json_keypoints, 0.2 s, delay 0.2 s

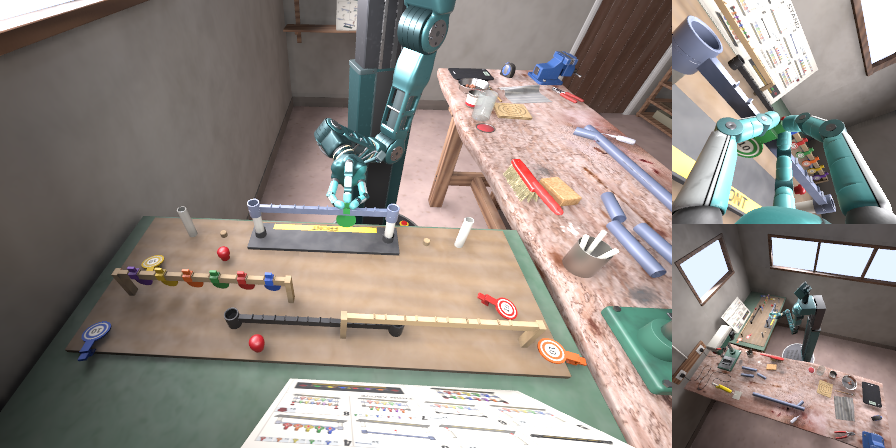R 400 -309 145, 94 -35 -6, -27 -82 50, 9, tips 0 -15 152, 6 4 148, -13 8 152. Base. Camera 913 -495 612, -68 21 -71, 29 96 1
{"arm": {"points": [287.3, -268.1, 152.5, 403.6, -297.8, 138.0, 395.9, -321.2, 152.4], "thumb": [0.0, -15.4, 152.4], "index": [6.1, 3.5, 148.2], "middle": [-13.2, 7.6, 152.1]}, "base": [0.0, 0.0, 0.000]}

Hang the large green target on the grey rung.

{"arm": {"points": [287.1, -268.1, 161.7, 404.2, -295.0, 145.5, 394.7, -324.0, 163.2], "thumb": [0.0, -18.0, 151.7], "index": [9.7, 5.9, 148.0], "middle": [-16.7, 9.9, 151.8]}}
